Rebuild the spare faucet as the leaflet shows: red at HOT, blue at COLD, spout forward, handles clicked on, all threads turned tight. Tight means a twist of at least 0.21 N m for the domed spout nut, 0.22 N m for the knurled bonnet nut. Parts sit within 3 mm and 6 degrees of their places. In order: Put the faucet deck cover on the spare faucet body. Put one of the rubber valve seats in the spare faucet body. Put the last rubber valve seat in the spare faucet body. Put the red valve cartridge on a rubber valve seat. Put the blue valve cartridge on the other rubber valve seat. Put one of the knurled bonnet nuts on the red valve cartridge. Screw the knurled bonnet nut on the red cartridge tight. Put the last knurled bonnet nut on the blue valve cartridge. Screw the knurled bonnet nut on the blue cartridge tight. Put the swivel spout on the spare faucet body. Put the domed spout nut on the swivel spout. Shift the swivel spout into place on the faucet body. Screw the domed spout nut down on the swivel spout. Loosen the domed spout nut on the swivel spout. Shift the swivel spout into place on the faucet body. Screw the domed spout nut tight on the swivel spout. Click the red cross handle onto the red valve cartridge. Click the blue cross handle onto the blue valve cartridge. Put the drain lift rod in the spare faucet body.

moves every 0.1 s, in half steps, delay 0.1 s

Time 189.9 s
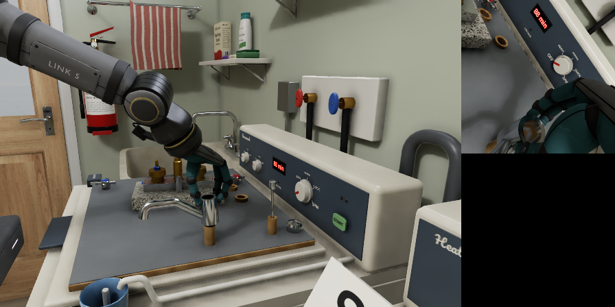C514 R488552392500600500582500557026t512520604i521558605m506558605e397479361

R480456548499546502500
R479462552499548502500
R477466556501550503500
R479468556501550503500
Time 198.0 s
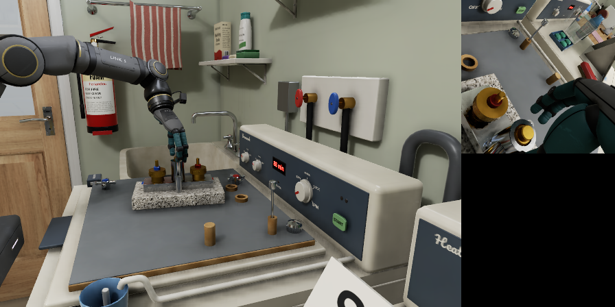C514 R465547447501600506550504413048t513507605i519573606m505563603e399492405

Rt500487498i495510497m501485468
Ri498504498m500495485
Ri498504498m501499493
Ri499504499
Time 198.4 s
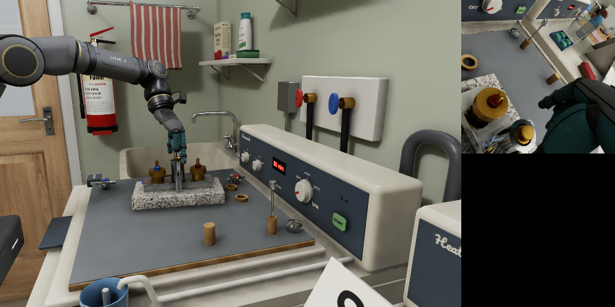C514 R465547447501600506550504413059t512490603i514585605m505537565e399492405

hold
R503498497500498500500t500503501i499496501
R519486488496490505500t500508501i500489501
R536474477491478507500t500511501i500485501
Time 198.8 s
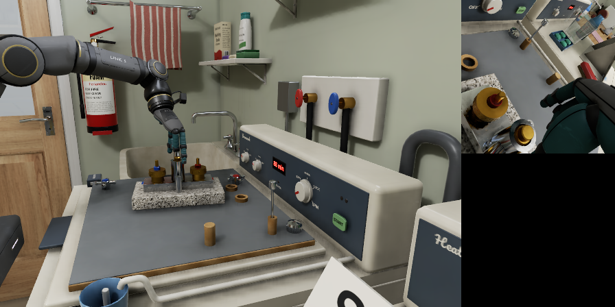C514 R465547447501600506550504413060t512490603i513587604m505536562e399492405

R558474464487468512500t500512501i500489500
R574480455484460513500t500511500i500490500
R582492449484456513500t500511500i500496500
R588502445483454513500t500509500i500496500
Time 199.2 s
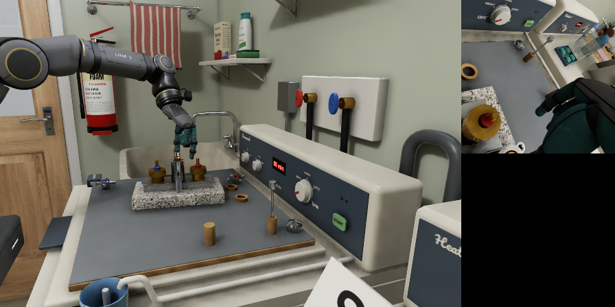C514 R472544442495600499562502421038t513503605i513571606m505536562e402493404

R588508445481454512500t500503500i500497500
R588512445479454510500t500502500
R588516445478454509500i500497500
R588518445478454507500t501511498i501488498m500500498
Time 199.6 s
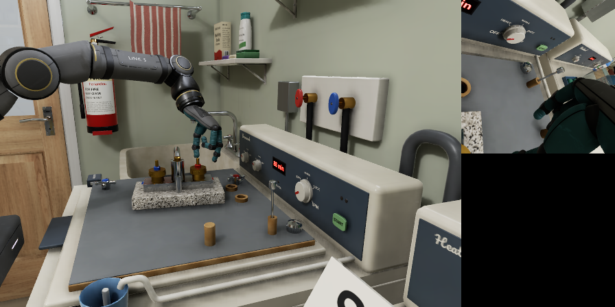C514 R486545434490599487579500439029t513511605i513567606m505536562e408498402

R588520445478454507500t500501500i500498500m500501500
R586522446477454504500i500503500m500500501
R584524445477454504500m500500501
R583526443476454502500
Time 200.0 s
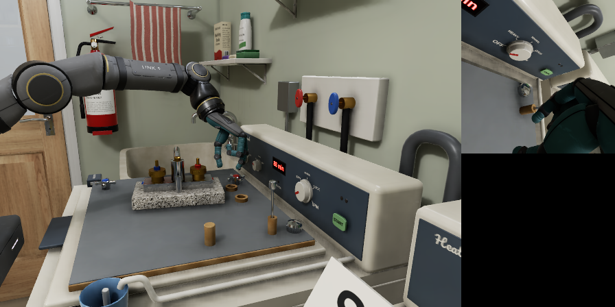C514 R500548425491596473592498461023t513514604i513563605m505537562e414504400

R581528442477456500500
R580530444475454497500
R578532443476454496500
R578536445476454496500
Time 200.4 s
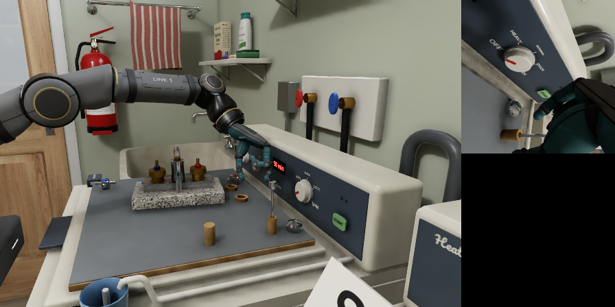C514 R513552416498591459599495485027t512512605i513566605m505537562e419509397

R574542448479456494500
R570546453479458494500
R557550467483468494500
R541548481489478496500
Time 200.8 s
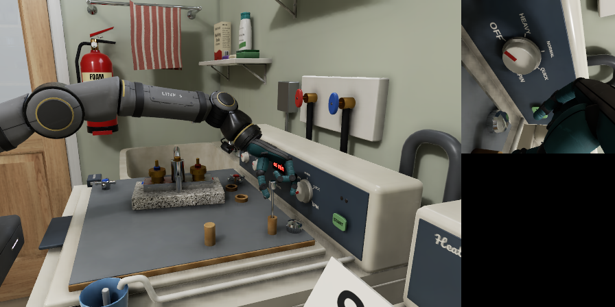C514 R525558408512585449599493510027t512512605i513566605m505537562e423514394

R525536490
R512520496
hold
hold
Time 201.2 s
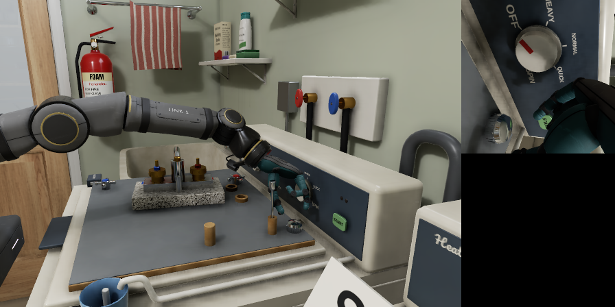C514 R531564405518582446598492520027t512512605i513566605m505537562e425519392

hold
hold
hold
R500498500
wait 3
R500512500
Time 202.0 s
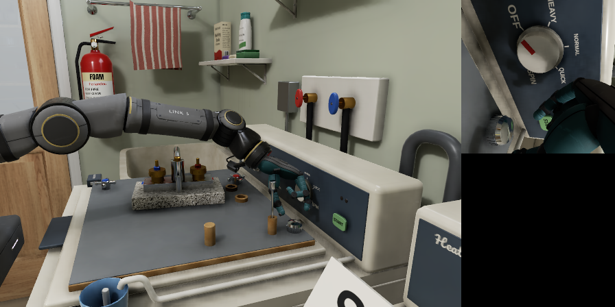C514 R531565406518582446598491520027t512512605i513566605m505537562e425520393

R501526498
R501538498
R501542498
R501536498
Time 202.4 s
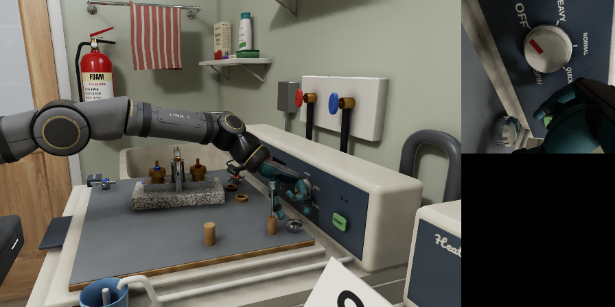C514 R531568406518582446598492520027t512512605i513566605m505537562e425521393

R501528498
R501518498
hold
hold
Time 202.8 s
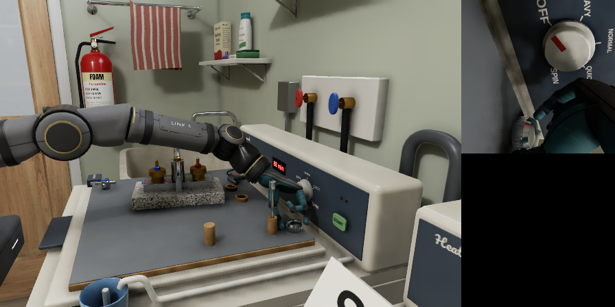C514 R531573405518582446598492520027t512512605i513566605m505537562e426523393

hold
Rt501505500i500497500
Rt501507500i500495500
Ri500495500
Rt501506500i500495500
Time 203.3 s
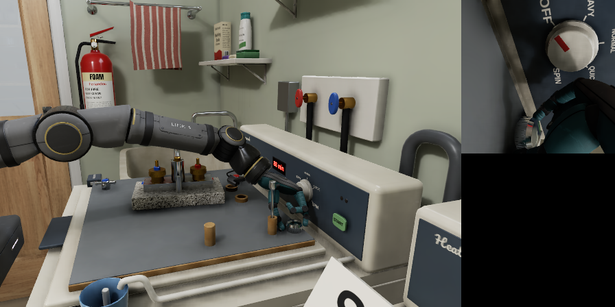C514 R531573406518582446598492520024t512514605i513564605m505537562e426523393

Rt501505500i500495500
Rt501506500i500495500
Rt501504499i500496499
Rt501510498i501491498m500500498
Rt502516496i502485496m500500497
Rt502512497i502489497
R500498500t502507499i501494499m500500497
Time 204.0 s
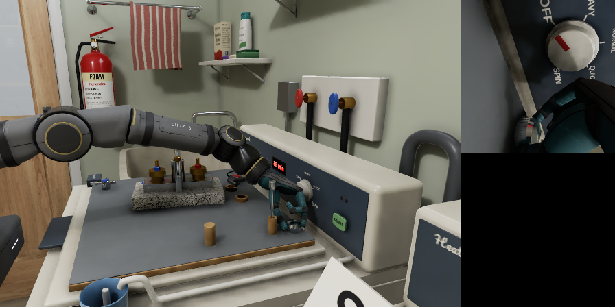C514 R531573405518582446598492520016t512519605i513559605m505537561e426523393

R500486500
R497472501500498500500m500500497
R487452506500492500500e490444488
R474438512500486500500
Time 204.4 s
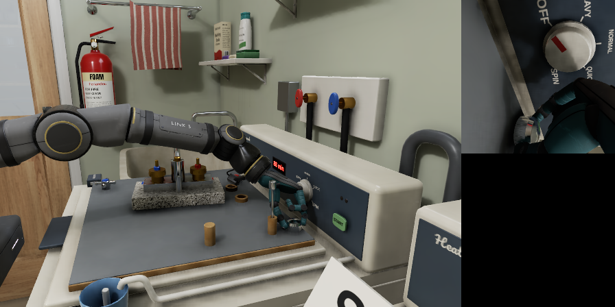C514 R531572406518582447598491520017t513519605i513559605m505537557e425522393

R454428526500478500500t500507498m500500498
R437422539500474500500
R418422549500470500500i501492498m500500498
R405424555500468500500t500509498i501490498m500501498
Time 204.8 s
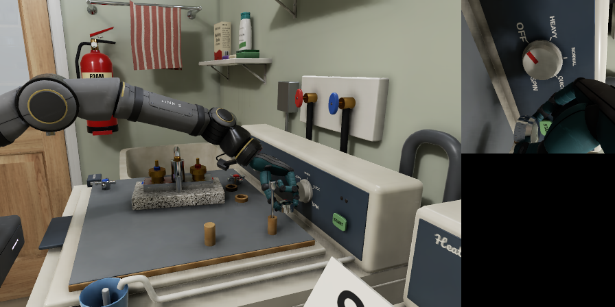C514 R526562409524582448595491530016t513519604i513560605m505537555e421507391

R397428560500466500500t500511498i501489497
R392432563501466503500t500513497i501488497
R389436566501466503500t500514496i501486496
R389440566499466502500t501516496i502485496
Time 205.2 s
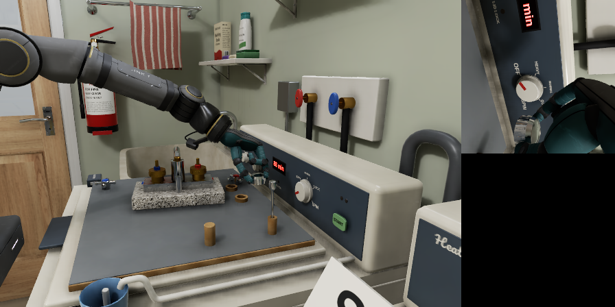C514 R511550419533582454588490547016t512519604i513559605m505538553e408489389

R388444568499466502500
R387448569499464502500
R385454571499464502500
R385462571499466502500
